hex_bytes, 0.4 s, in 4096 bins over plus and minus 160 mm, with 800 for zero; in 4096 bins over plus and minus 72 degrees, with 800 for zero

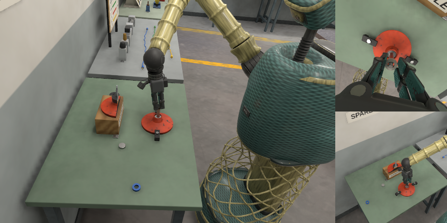R 17 663 911, 14 99 3, -19 0 98, 28. Base. Camera 790, 6 61 79, 100 -9 0

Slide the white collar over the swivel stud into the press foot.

8037FF85B8017F37FDD61800800800
